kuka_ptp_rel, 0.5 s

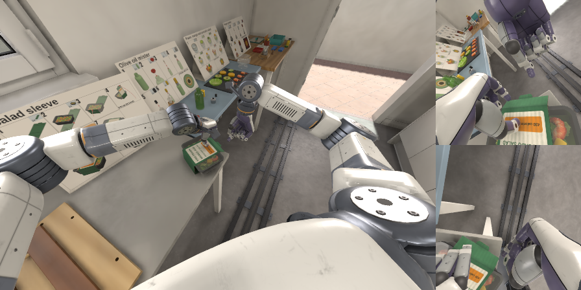R joints 55 56 -48 110 81 -104 124, 476 -237 867, -14 67 -73, 16 -71 -68, 0, tips 21 44 80, 17 47 124, 6 44 74, -10 40 66, -22 39 59. L joints 85 8 -93 93 59 -53 41, 516 -164 855, 4 -6 -100, -60 80 -7, 22, tips 15 -22 124, 16 -73 126, 7 -43 74, -10 -40 66, -21 -39 59. Torso joints 597. Base. Camera 120 -31 1305, 60 -26 -76, -40 -92 0

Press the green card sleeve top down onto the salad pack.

R: PTP_REL {A1 0.78, A2 -1.30, A3 -1.50, A4 1.22, A5 -0.18, A6 0.21, A7 2.63}
L: GRIP(30.5)
L: SET_thumb({thumb_x 0.6, thumb_y 1.4, thumb_z -0.5})
